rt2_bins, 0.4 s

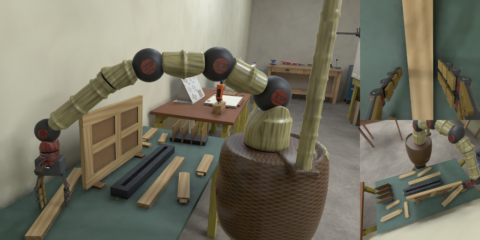R 807 69 33, 0 0 -100, 100 6 0, 74. Base. Camera 349 959 627, 1 -96 -28, -100 -2 4

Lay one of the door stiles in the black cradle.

0 129 128 123 128 128 128 112 128 128 128
